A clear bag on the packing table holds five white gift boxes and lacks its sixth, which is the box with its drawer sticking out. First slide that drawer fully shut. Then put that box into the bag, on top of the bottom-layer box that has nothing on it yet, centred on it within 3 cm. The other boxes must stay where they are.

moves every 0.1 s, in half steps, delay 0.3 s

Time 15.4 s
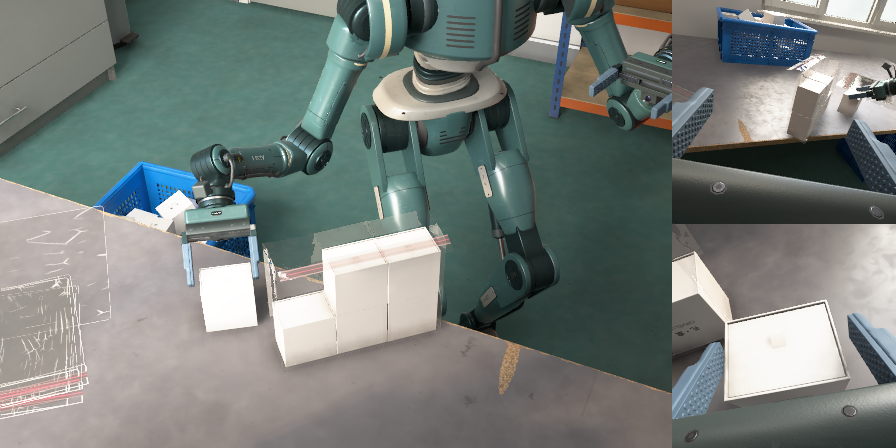C538 R446757533512557419401500485096e479755633 L617698578427507432432505573110e654752663

hold
R500482500501498499500
R503458500
R501426499499496501500e476486479
R503406500499496501500e469478469
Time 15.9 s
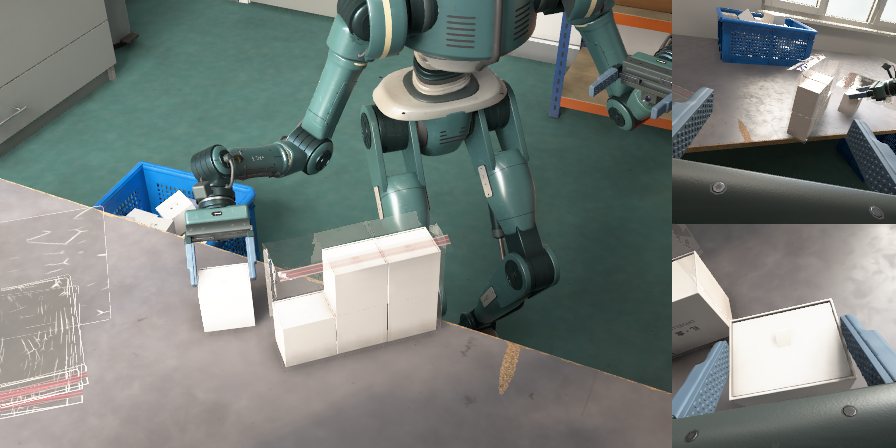C538 R446757533512557419401500485089e480755633 L617698578427507432432505573110e654752663

R503394500500496500500e459468465
R503390500500494500500e453462462
R504388499500494500500e452456458
R506390500500494500500e453450456
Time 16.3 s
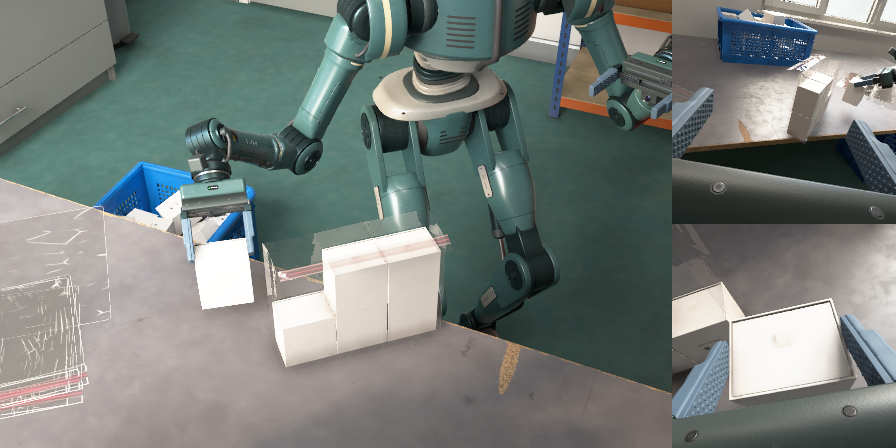C538 R446740533514557419402500482089e474752629 L617697578427507432432505573110e654752663

R510392499500494500500e455446458
R516398496499494499500e457444458
R532414493499492499500e469450463
R548436488500490500500e480460469
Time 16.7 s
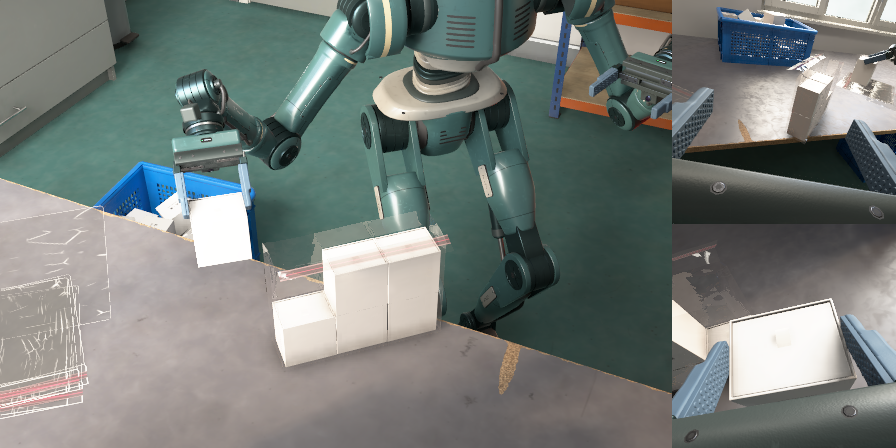C538 R447716533518557420402500478089e464742620 L617697578427507432432505573110e654751663

R551462488500492500500
R542486488500494500500
R524498493
R507498499499498499500
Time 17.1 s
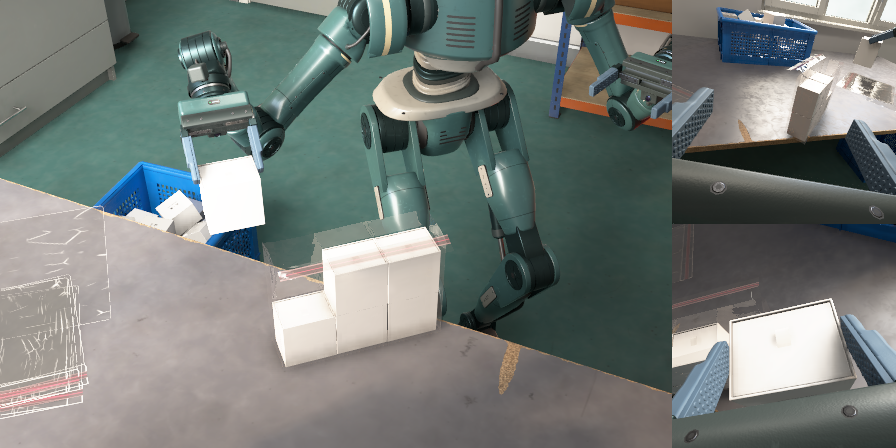C538 R455699531523558421404500472089e457731612 L617698578427507432432505573110e654752663

hold
R500500500
R501502499
R511500494501500504500
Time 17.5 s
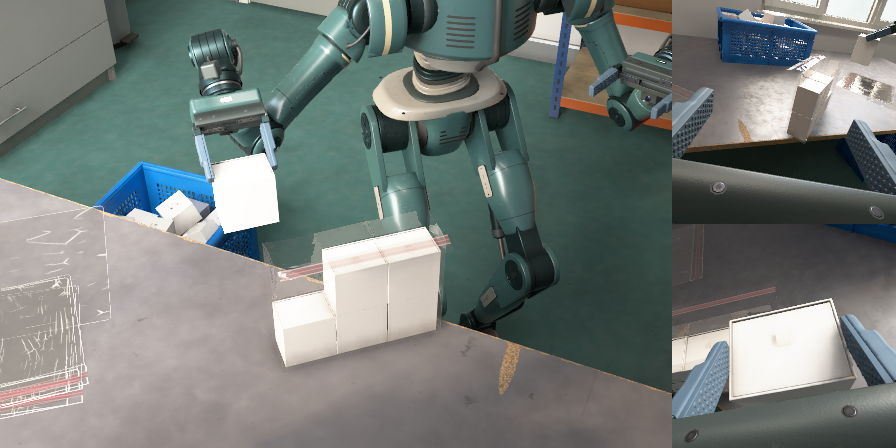C538 R459698529525557422404501470089e457730611 L617698578427507432432505573110e654752663

R524500487501500507500
R541498479503500511500
R554498471504500516500
R565498466506498517500
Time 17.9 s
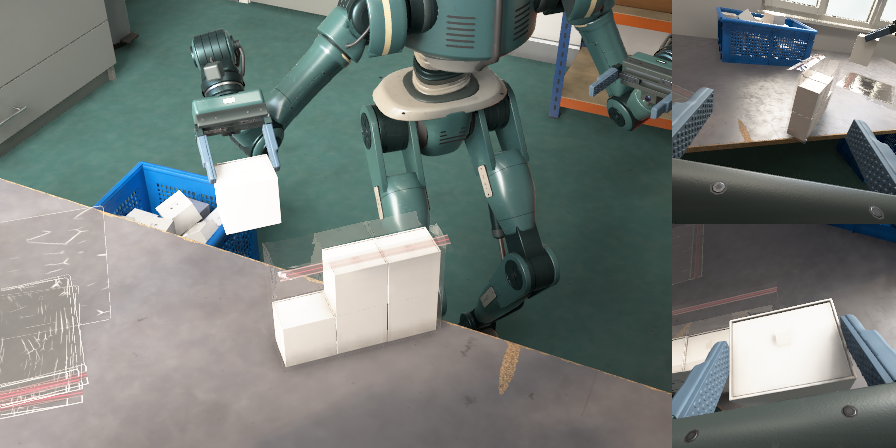C538 R461698528524558422405499470089e457730611 L617698578427507432432505573110e654752663

R569498464507498518500e493462468
R569498464507498518500e498456462
R568498466507498518500e503454458
R559498471506498514500
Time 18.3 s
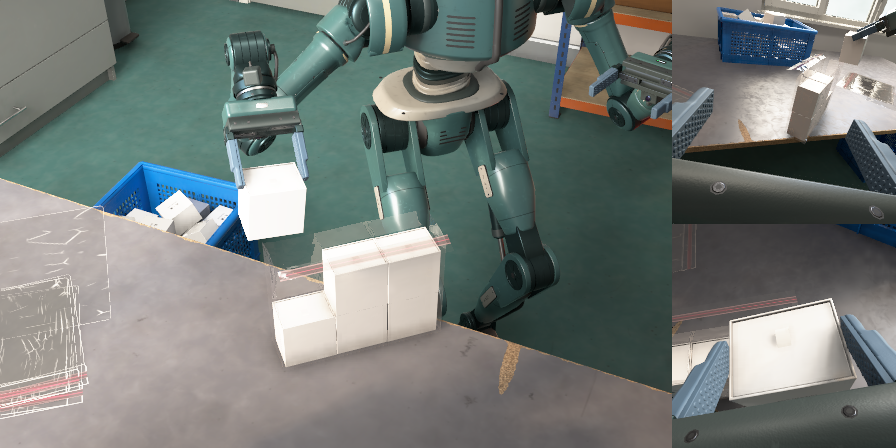C538 R473698522517564425405489469089e455725607 L617698578427507432432505573110e654752663

R547500476506498511500
R528514483
R511530489
R504530490499500499500
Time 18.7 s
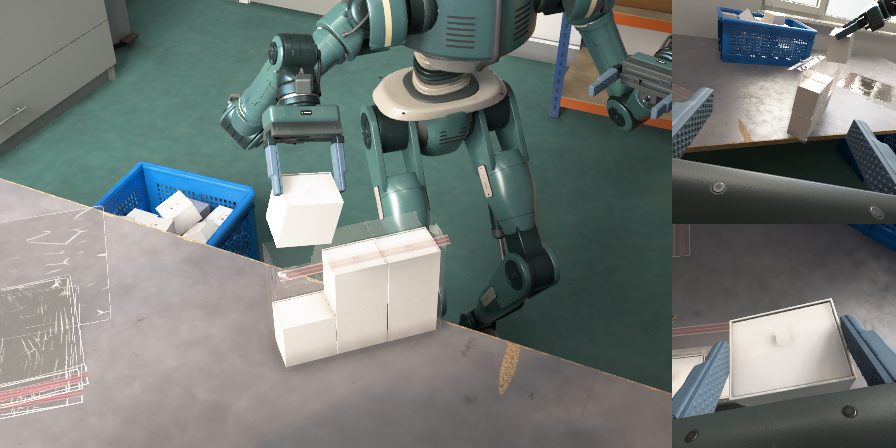C538 R487698515509569429408479468089e455716599 L617698578427507432432505573110e654752663

R503518492494500497500
R500516500486500494500
R496518510479500493500
R492518514477500494500
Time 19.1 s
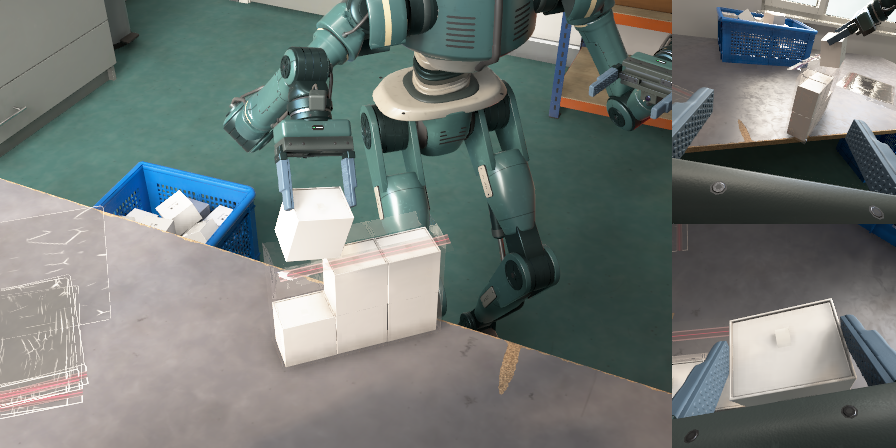C538 R489703512508570429408478468089e457716597 L617698578427507432432505573110e654752663

R490518513482500496500
R483514506489500497500
R482510499
R484510496
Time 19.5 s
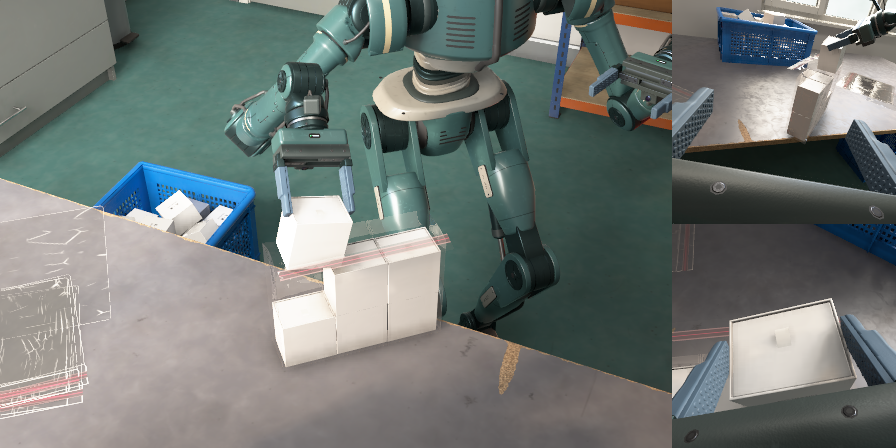C538 R488707514511558419407477471089e455724606 L617698578427507432432505573110e654752663

R487510496
R492512497501500499500
R496514499503500497500
R497510500
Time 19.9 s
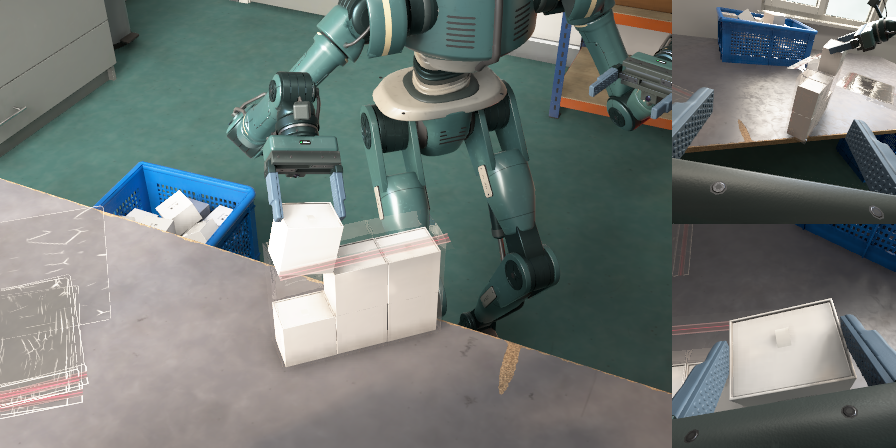C538 R485710514512555417407477471089e455729611 L617698578427507432432505573110e654752663

hold
hold
hold
hold
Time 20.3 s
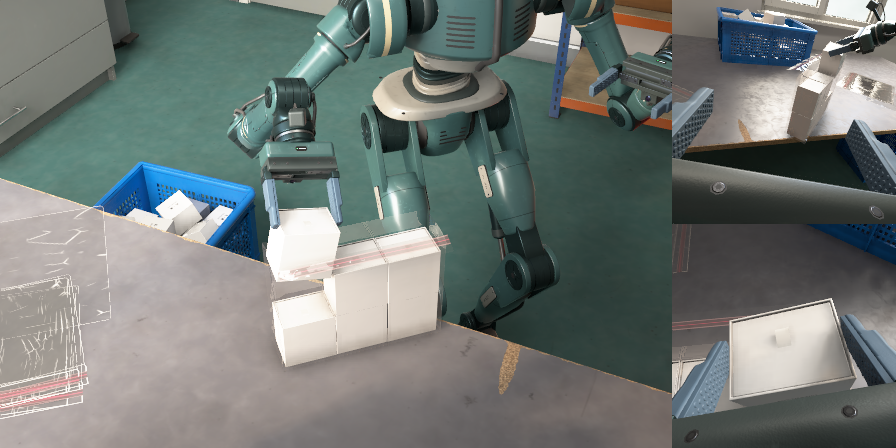C538 R484712514513556418407479471089e456730612 L617698578427507432432505573110e654752663

hold
hold
hold
hold
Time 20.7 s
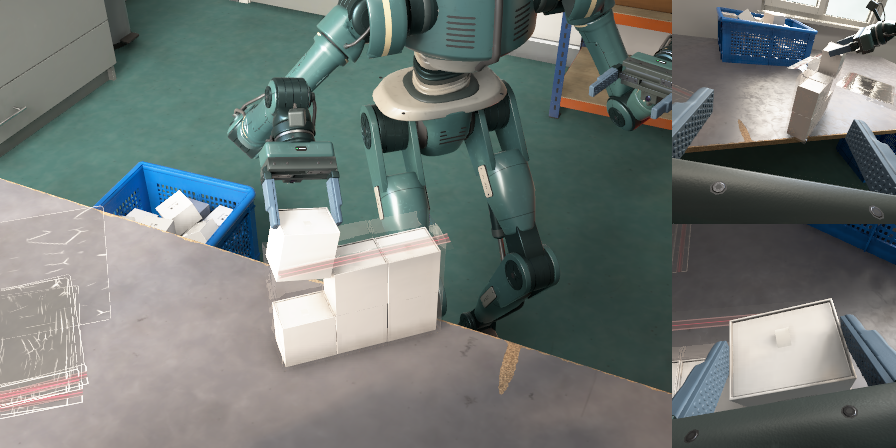C538 R484712514513556418407479471089e456730612 L617698578427507432432505573110e654752663

hold
R493508496503500489500
R486518494506500477500
R482526496507500473500
R482530496507500476500
R490534496506500486500
R497538497
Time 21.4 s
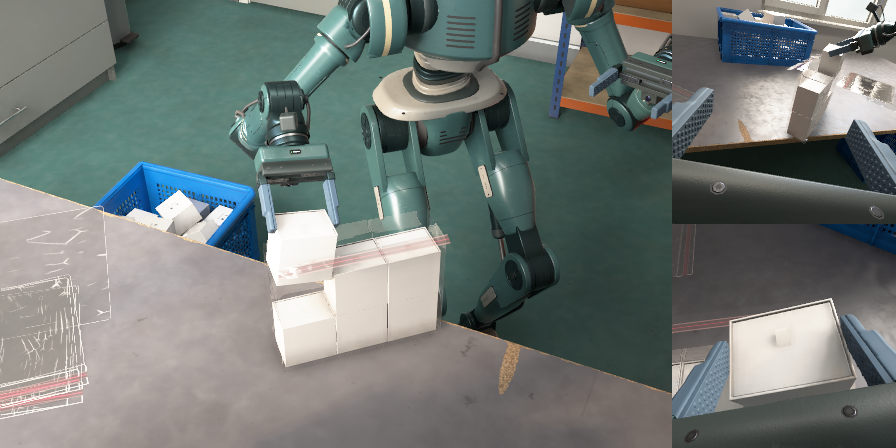C538 R482714513517557419405487471089e456731612 L617698578427507432432505573110e654752663

R500532500
R499522501e513516510
R499512501e510510504
Re504504501
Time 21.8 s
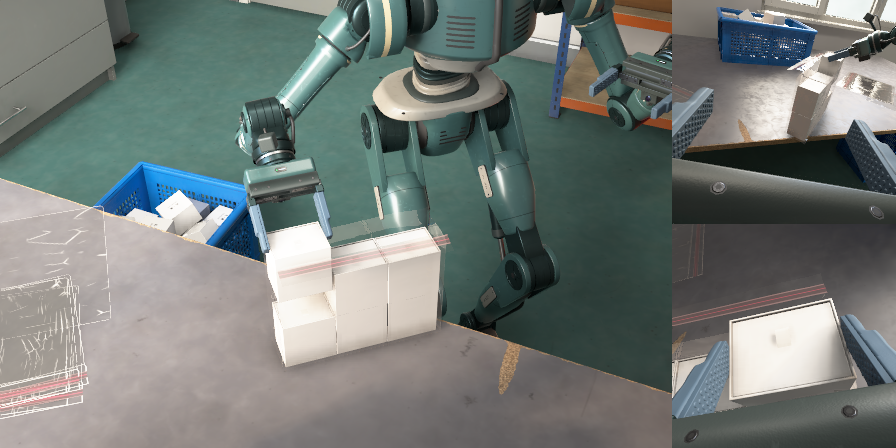C538 R480721512524557422405500470089e459735615 L617698578427507432432505573110e654752663

hold
hold
hold
hold
